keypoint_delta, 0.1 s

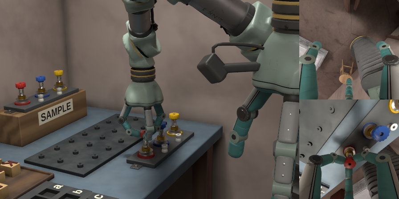R -21 408 1067, 0 100 -1, 96 -1 -29, 21, tips 0 -18 130, 20 7 132, -14 7 130. L 148 210 446, 0 100 0, -59 0 81, 142, tips 0 82 147, 71 -41 147, -71 -41 147. Base. Camera 468, -1 28 96, 100 2 0

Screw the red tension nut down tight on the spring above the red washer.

R501501502522499509476499492t500513492i479489485m517494487 L500500501 B500500500
